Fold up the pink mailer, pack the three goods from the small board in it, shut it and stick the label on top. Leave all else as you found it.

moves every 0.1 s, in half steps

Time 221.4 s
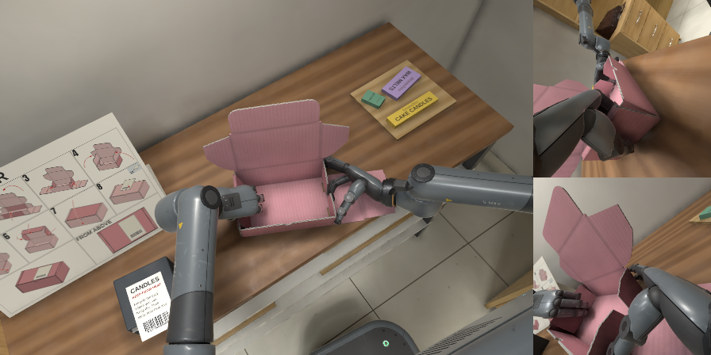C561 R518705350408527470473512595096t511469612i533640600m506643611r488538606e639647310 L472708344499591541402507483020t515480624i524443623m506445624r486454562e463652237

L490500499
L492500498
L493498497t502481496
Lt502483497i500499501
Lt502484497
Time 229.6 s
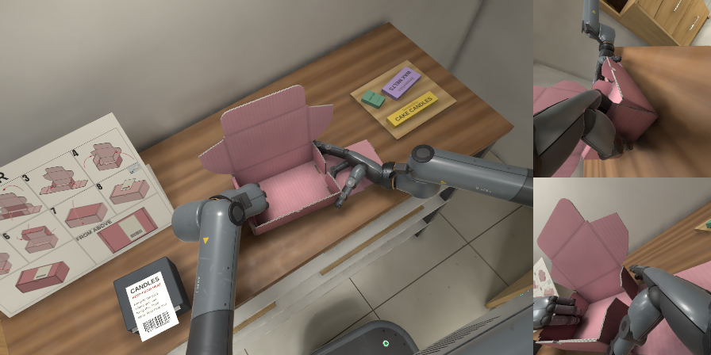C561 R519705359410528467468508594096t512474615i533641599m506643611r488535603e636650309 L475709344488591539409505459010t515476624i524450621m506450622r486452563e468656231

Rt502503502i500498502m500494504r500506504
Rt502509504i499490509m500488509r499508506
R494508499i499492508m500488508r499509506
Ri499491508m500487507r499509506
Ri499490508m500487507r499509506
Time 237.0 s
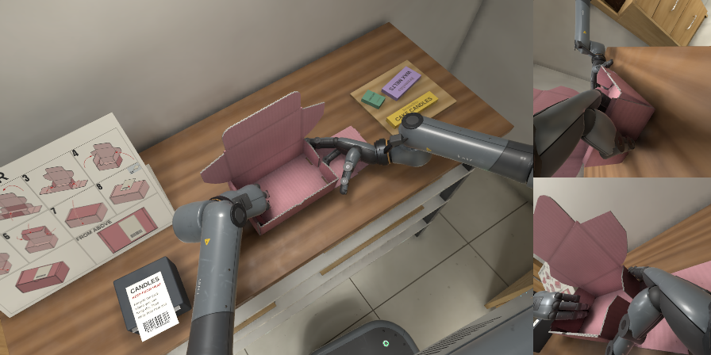C561 R518704364422526444445513583096t513471613i532635605m506646610r488541608e627648319 L475709343486591539409504459024t518478625i525435624m506439625r487457565e468656230

R499498524503494501500i501504496m500500499r500499499 Li500504500m500505500
R496502524503492501500i501505496r500497496 Li500505500m500506499
Li500505500m500501499
R500502500498498501500i500503496r500498496 L499504498501502497500i500505500
R501502487497498499500i500502497r500500497 L499504498501508497500t500480495i500504498m500506497r500501500
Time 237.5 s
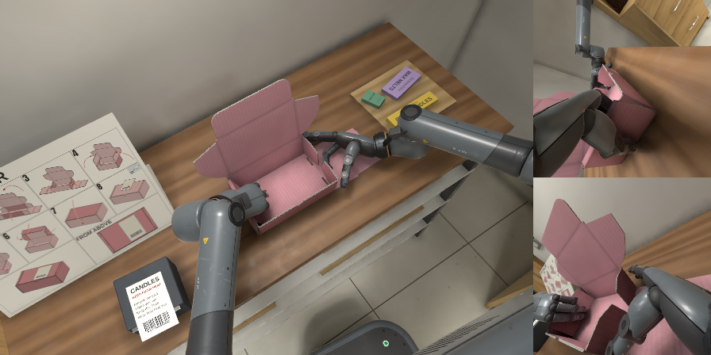C561 R518704368423527441442512581096t513471613i533638602m506645609r488538605e624648321 L475708344488591539409506459022t518479625i525439625m506442625r487458566e468656231

R501502480496498498500i500501499r500501499 L499504498501512497500t502468491i499509496m500512495r500501498
R499504477494498499500i500498502r500503502 L499504498501512497500t503459485i499514494m500515493r500500497
R501504476496500500500r500504505 L500502500501512497500i499512495m500512494r500500497
R504504481498504501500i500499501 L500502500501510497500r500500497
R499504484498506501500i499496504r500502504 L501500502502506496500t503462486r500500497
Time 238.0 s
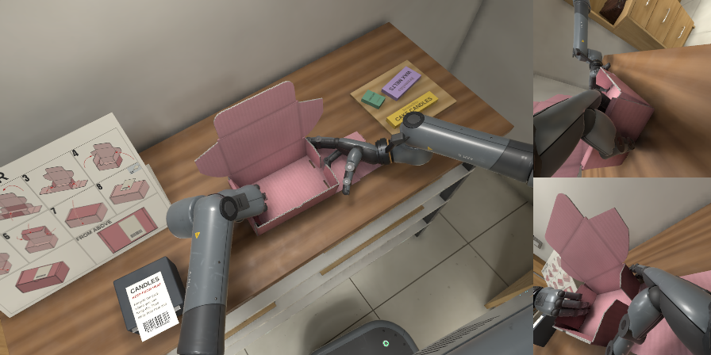C561 R519704363423526442443514581096t513471613i533639601m506645609r488540606e628648319 L475709343491592539405505469015t518476625i524443623m506447623r487456565e465654233

R489506486r500501503 L501500502502504496500r500500497
R484506486r500499501 Lr500500497
Ri499496504r500498499
Rr500498497
Rr500499497
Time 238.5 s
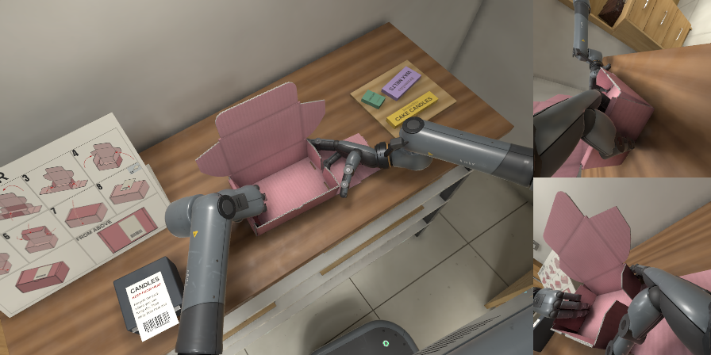C561 R518705362421526444446514583096t513471613i533639601m506645609r488538607e628648318 L474709343492592539405505470015t518476624i524442623m506447623r486455563e465654233

Rr500501498
Rr500502498
R493502493r500503500
R488502500r500504503
R486502504r500505505
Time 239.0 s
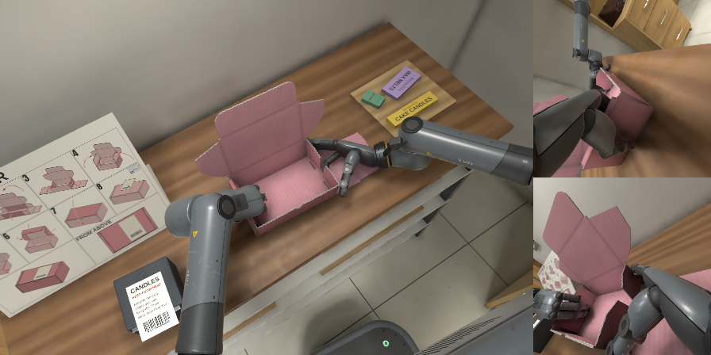C561 R517705363421526444446514583096t513471613i533639601m506645609r488540605e627648318 L474709343492592539405505470015t518476624i524442623m506447623r486455563e465654233

R488502500r500504505
R491502494i499496504r500503504
R493504490r500501503
R495504489r500499501
R495504489r500497499
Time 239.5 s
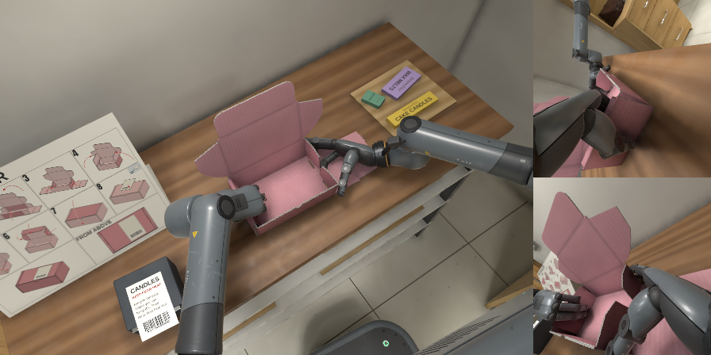C561 R517705363421526444446514583096t513471613i533638601m506645609r488540608e627648318 L474709343492592539405505470015t518476624i524442623m506447623r486455563e465654233

R495504489r500496496
Rr500496495
Rr500498496
Rr500500497
Rr500503500
Rr500505503 Lt501475493i500507498m500507497r500500499
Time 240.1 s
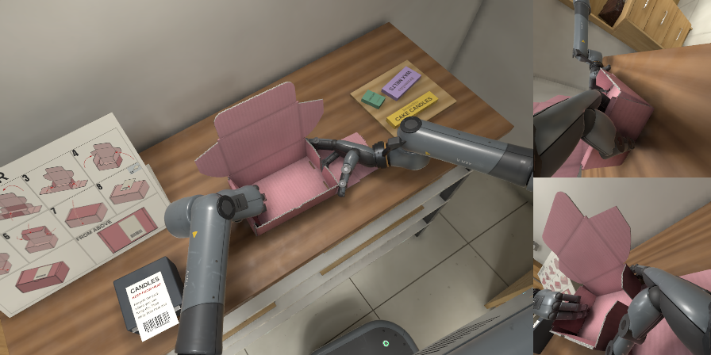C561 R517705363421526444446514583096t513471613i533638601m506645609r488537602e627648318 L474709343492592539405505470015t518476624i524442623m506447623r486455563e465654233

Rr500506506 Lt500494499i500502499m500502499
R494506494r500506506 L504500502t500501500i500499500m500499500r500501500
R495508496 Lt500501500i500499500m500499500r500500501
R496510498r500504504 Li500498500m500498500r500500501
Rr500503503
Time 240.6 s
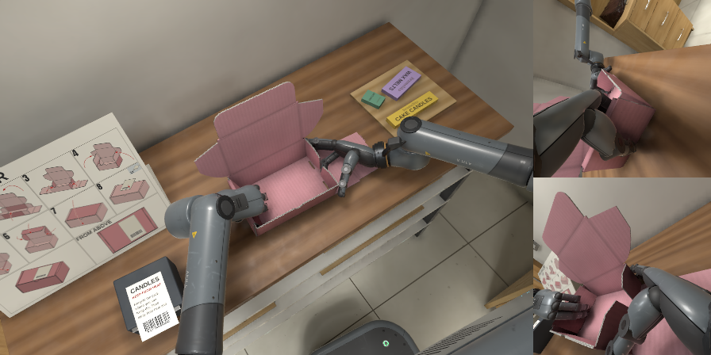C561 R517705363421526444446514583096t513471613i533639601m506645609r488540607e626648318 L475708343493591540405506470022t518481625i525440624m506445624r486455563e465654233

Rr500502502
Rr500501501 L499504503t499497499
Rr500501500 Lt499496499
Rt500502502i500499502m500492506r500502501
Rt501509505i500500501m500488509 Lt499490498i500498500r501505503
Rt502518508i500499500m500488509 Lt500486498i500501500m500502500r500505502
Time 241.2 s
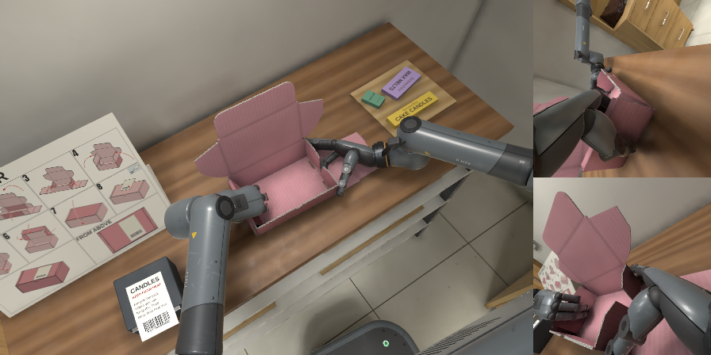C561 R517705363421526444445514583096t513474616i533640600m506639614r488539607e626649318 L475709343493591540405506470023t518480624i525439624m506444624r487456564e465654233

Rt502517507i499492508m500487508r500501499 Lt500481496i500504499m500504498r500502499
Ri499490510m500487508r500501498 Lt501478495i500506498m500506497r500500497
Rt501511505m500487507 Lt501479496i500504499m500504498
Ri500493506m500487507r500503500 Lt501482496i500501500m500502499r500500497
Ri500494505m500487507r500505502 Lt501483497i500499501r500500497
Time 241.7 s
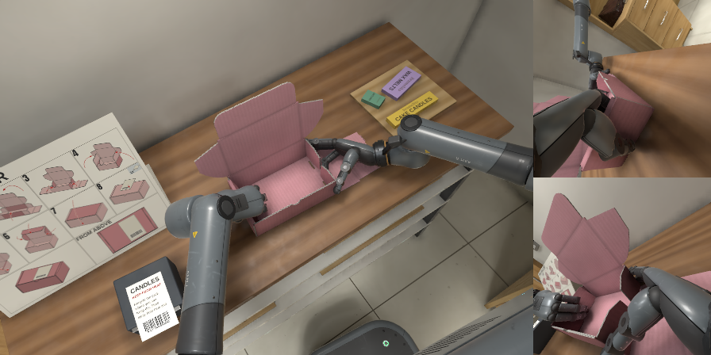C561 R517705364421526444445514583096t515481619i533637604m506632618r488538603e626649318 L474709343492591540405505470017t518478624i525442623m506447622r487456564e465654233

Ri500494505m500487507r500506505 Lt501485497i500498500m500499500
Ri500495504m500487506r500507506 Lt500487498m500499501r500500497
Lt500488498i500498500m500499501
Li500499501
Lr500500498
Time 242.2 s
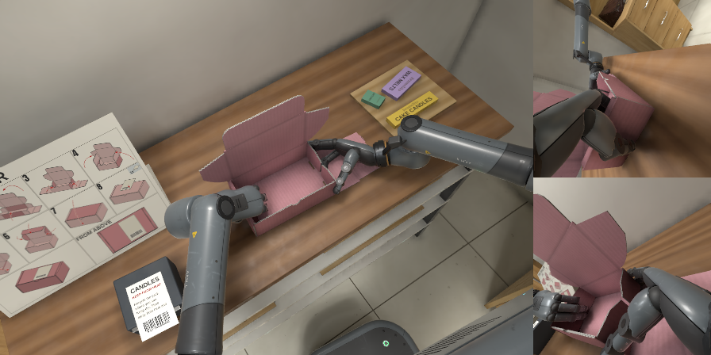C561 R517705364421526444446513583096t515481619i532633607m506629620r488540606e626648318 L474709343493591540405505470019t518479624i525440624m506446624r486455562e465654233

Lt500492499
L502500499501498497500t500498500i500501499r500501500
L500500496502494499500t500501500i500500499m500499500r500500501
R493510490497496499500 L498498497502490499500t500501500i500498500m500498500r500500501
L496494498500488500500t500501500i500497500m500497500
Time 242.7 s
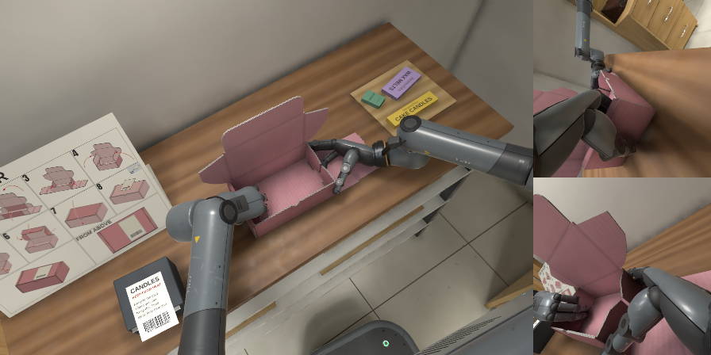C561 R516705363422526444445513582096t515481619i532633607m506629620r488541607e626649318 L474708342491591540406506465024t518481624i525439623m506444624r486455562e465655231

L494486499500486500500t500501500i500497500m500497500
L493482497500484500500t500504499i501492500m500490500r500502501
L491484497498486501500t499503499i501491501m500484500r500503502
L488488496498488501500t499499499i501492501m500485500r500503503
R498510494 L488494496t499496500i500495501m500493501r500502503
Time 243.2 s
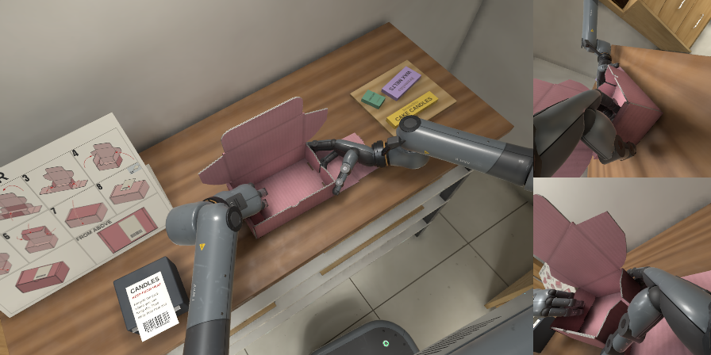C561 R516705363422526443445513582096t515481619i532633607m506629620r488541607e626649318 L472704341485591538411505454040t517483623i526428624m506427624r487458565e467655227

L488504496i500497501r500502502
L493512497t500497500i500498500
L497516499i500499500m500501500
L499518498r500500501
L499522498i500501500
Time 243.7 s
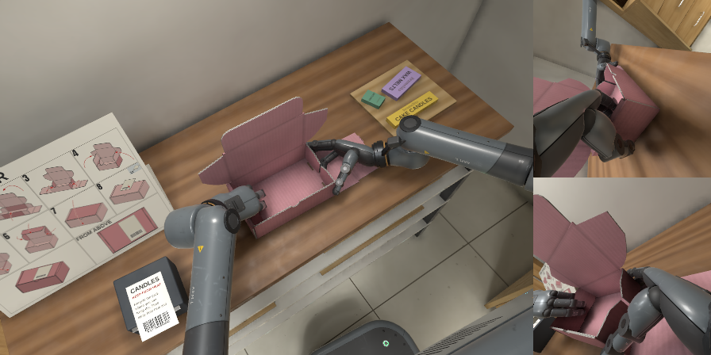C561 R516705363422526443445513582096t515481619i532633607m506629620r488541607e626648318 L471705341485591539411505454037t517480624i526425625m506427625r487460564e467655227

hold
hold
L498510494497498499500r500500504
L499502491i500502500
L497498492r500500504
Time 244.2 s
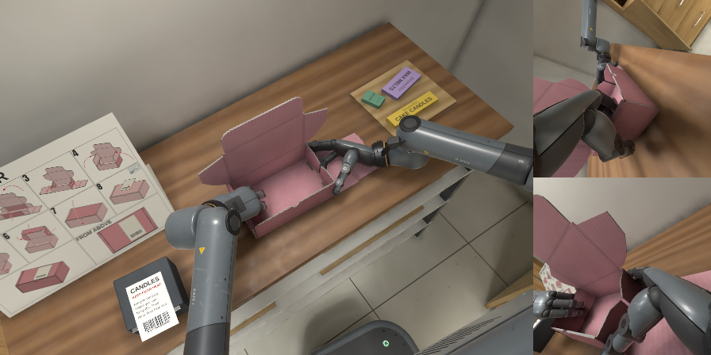C561 R516705363422526443445513582096t515481619i532633607m506629620r488541607e626649318 L471705340484591538412505453037t517480624i526425625m506427625r487459567e467655226

L494494494
L490496495i500502500
L488500496i500503500r500500499
L491504497
L494508499i500503499
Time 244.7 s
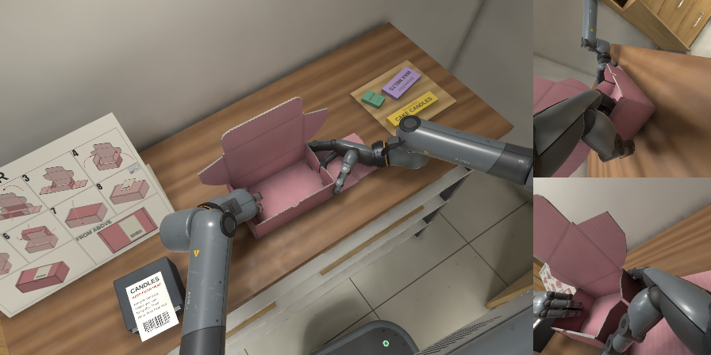C561 R516705363422526443445513582096t515481619i532633607m506629620r488541607e626649318 L469705339485591538412505453037t517480624i526426625m506427625r487459567e466655225

L498514501i500503499
L500520500
L500524500
L500528500r500501501
hold
